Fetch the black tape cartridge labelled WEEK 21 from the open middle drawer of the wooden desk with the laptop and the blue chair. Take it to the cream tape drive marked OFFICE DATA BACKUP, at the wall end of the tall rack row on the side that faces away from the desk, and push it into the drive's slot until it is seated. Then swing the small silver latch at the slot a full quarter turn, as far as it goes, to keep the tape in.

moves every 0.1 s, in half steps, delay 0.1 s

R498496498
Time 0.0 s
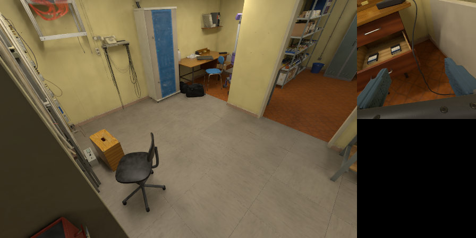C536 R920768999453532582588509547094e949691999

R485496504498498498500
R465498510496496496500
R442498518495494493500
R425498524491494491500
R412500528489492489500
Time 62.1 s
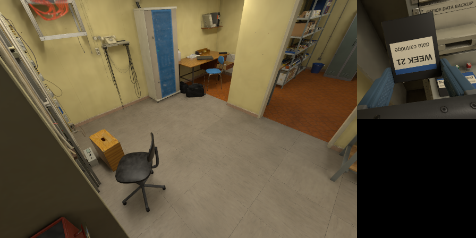C536 R000669573571534562566500424079e000626481

R509502493495500506500
R518510484491500511500
R527516475484502516500
R531522471480502520500
R534526470479500524500
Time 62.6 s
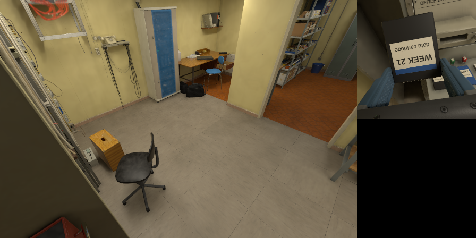C536 R000672569568546558565499424079e000621480

R536526466479500526500
R536522464477502528500
R536524466477502528500
R536526466477500526500
R534524466479500524500
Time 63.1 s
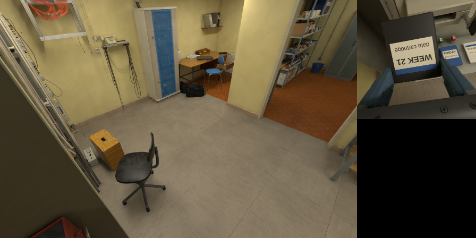C536 R000681560552574544565499424079e000607480

R534522466479502526500
R534522466477502526500
R538522470477500526500
R539520478479500524500
R545516495482500520500
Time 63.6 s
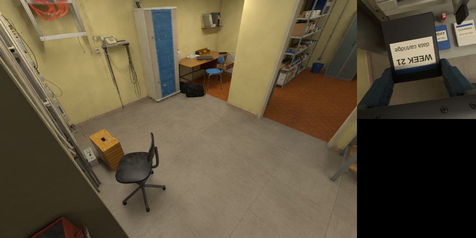C536 R000687553534590528565500424079e000604482

R547510507484500516500
R544504517488502513500
R535502512493502509500e519538524
R517500506
hold
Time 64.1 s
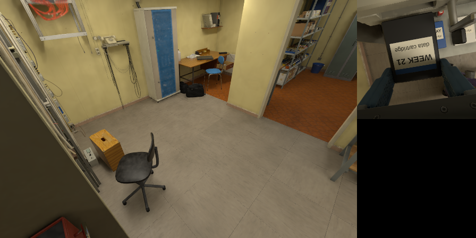C536 R000690555521596517565499424079e000611488

R498492498500500498500
hold
hold
hold
hold
hold
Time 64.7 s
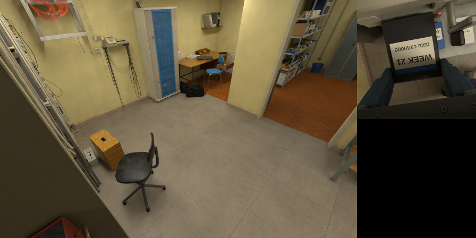C536 R000690556522596517565499424079e000612489

R498494498
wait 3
R500496498
R504496500
R508496503
R509496505
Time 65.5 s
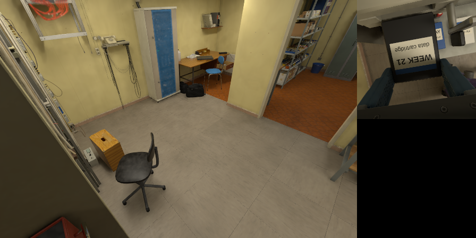C536 R000690556522596517565499424079e000612489

R509498505
R508498503
R508498503
R508498503
R508498503
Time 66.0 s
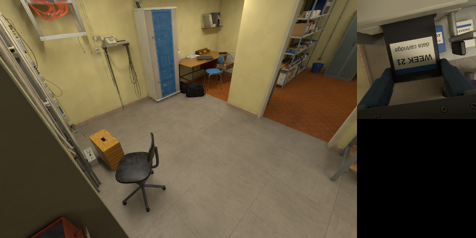C536 R000690558522596517565499424079e000613491

R508496503
R507494505
R507496505
R507496505
R508496503
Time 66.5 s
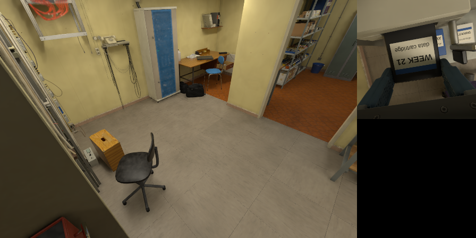C536 R000690560522596517565499424079e000616492

R508496503
R507496505
R507496505
R507496505
R509496505
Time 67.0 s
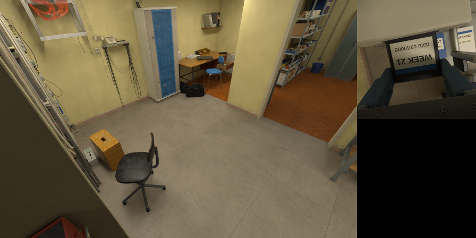C536 R000690562522596517565499424079e000618494

R509496505
R507496505
R508496503
R508496503
R507494505
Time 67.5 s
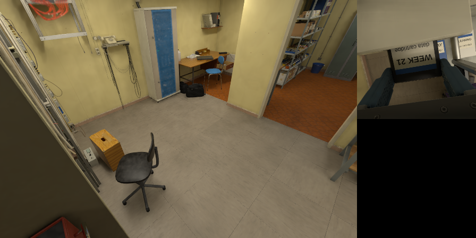C536 R000690564522596517565499424079e000620496

R506494505
R507496505
R508498503
R507498505
R507496505
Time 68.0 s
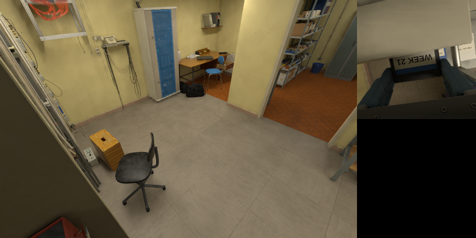C536 R000690566522596517565499424079e000623498

R507494505
R507494505
R508494503
R511496505
R513498508
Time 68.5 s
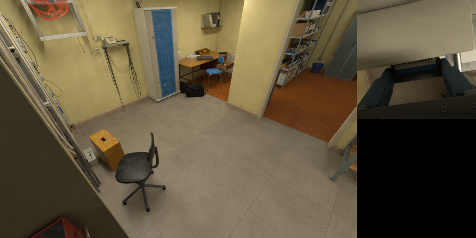C536 R000690567521596516565499424079e000625500

R517498510502500498500
R521498512
R524500515
R526500517
R508500503502500498500
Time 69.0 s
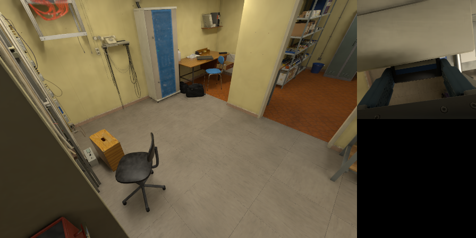C536 R000690567521597515565498424079e000629503

hold
hold
R510498503
hold
hold
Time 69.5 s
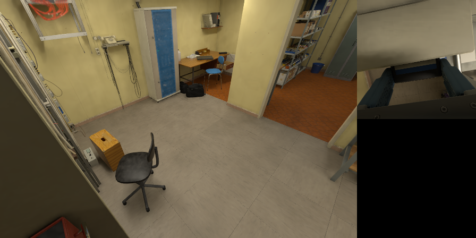C536 R000690567521597516566498425079e000627502

R506498501504502498500
R504498498
hold
hold
hold
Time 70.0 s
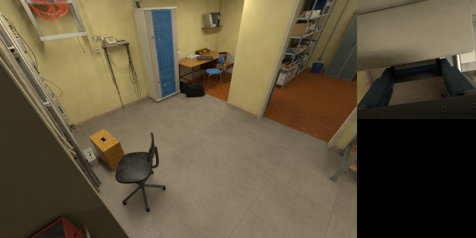C536 R000690567521597516566498425079e000626501

R502498498
R500498496
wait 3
R498496496500500500500
hold
hold
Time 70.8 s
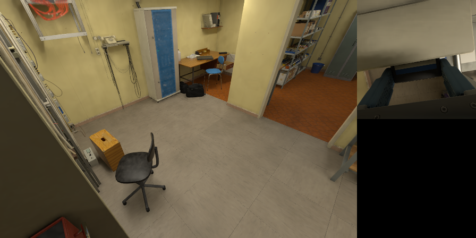C536 R000690567521597516566498425079e000626501

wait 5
R498496496500500500510
R498496496500500500508
hold
hold
R500496496502502498500
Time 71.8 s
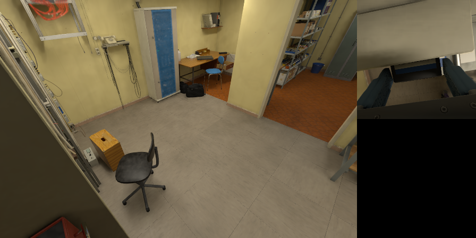C536 R000690567521597516566498425087e000625500

R495498491509502491500
R486500484514502485500
R476496477518502480500e474466449
R475498473521502476500e470482442
R469502472523500474500
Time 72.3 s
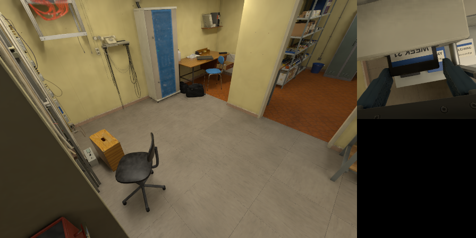C536 R000691564532591525564499423087e000619493

R467504474523498472500
R469502474525498473500
R471500475525500473500
R475500473523500474500
R483498474523502474500
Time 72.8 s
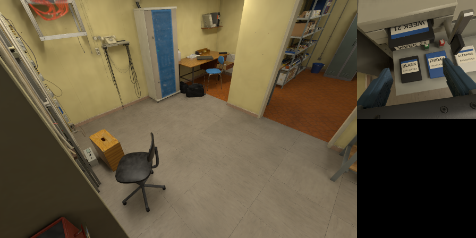C536 R000693557554570546564500424087e000617479

R501496476523502472500
R519496478523502472500
R526494481523500472500
R527492479523500472500
R525492479523502472500
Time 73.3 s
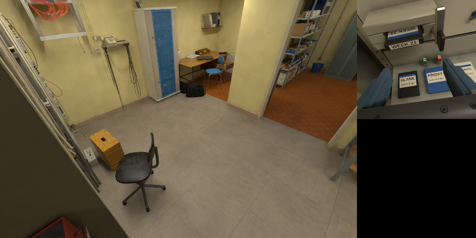C536 R000692552568546558565500424087e000620478

R525492479523502472500
R524488481523502472500
R523490478523502472500
R523492478521502474500
R518494480519502476500
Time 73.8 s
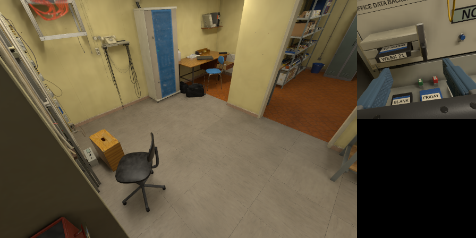C536 R000690547576515564564501423087e000630479

R514494483514500481500
R509492489512500487500
R507494493507502493500
R502496496
hold
